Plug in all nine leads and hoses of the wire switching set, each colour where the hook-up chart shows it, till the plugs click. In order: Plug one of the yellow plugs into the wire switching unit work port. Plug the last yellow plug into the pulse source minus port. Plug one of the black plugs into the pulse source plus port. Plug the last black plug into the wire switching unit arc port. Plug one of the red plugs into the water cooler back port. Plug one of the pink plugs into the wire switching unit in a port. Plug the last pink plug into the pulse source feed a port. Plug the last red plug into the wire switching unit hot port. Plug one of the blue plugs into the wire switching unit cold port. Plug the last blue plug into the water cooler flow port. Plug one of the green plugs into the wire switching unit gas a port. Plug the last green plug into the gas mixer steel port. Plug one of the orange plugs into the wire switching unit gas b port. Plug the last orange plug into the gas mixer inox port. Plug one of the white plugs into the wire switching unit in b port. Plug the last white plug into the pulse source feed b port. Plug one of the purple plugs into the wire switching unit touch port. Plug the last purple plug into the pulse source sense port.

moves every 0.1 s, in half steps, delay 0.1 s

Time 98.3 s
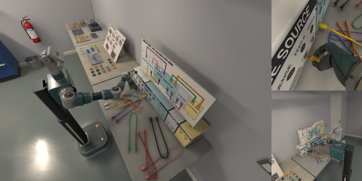C549 R499771499522584550543538418017t515531624i522563625m507563625r490543556l478542550e453705419

R505498504t507539481m498480489
R506498507
R508498507501500498500
R509498505m501482491
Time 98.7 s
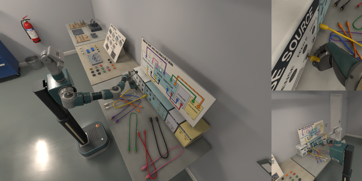C549 R500771500521584550543538418017t514531624i522563625m504563624r490543556l478542550e453705421

R497500501500500500500
hold
hold
R498498499
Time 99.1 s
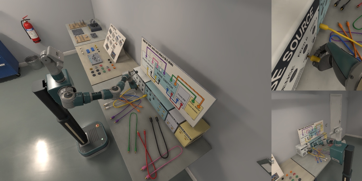C549 R500771500521584550543538418017t514531624i521563625m503562624r490543556l478542550e452705421

hold
Rt507539481
R497498501
R489496496501500498500
